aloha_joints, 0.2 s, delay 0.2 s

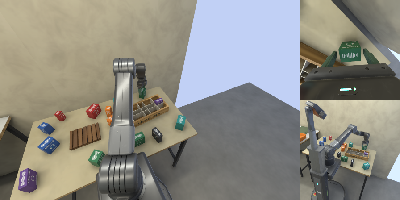R joints 23 73 38 0 68 -68, 693 -344 70, 0 0 -100, 71 -71 0, 85. Torso joints 524. Base. Camera -93 -38 769, 64 -32 -70, -44 -90 0
[0.408, 1.283, 0.664, 0.004, 1.191, -1.195, 0.77, 0.524, 0.000, 0.000, 0.000]

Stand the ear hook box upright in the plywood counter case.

[0.408, 1.285, 0.660, 0.005, 1.195, -1.195, 0.55, 0.524, 0.000, 0.000, 0.000]
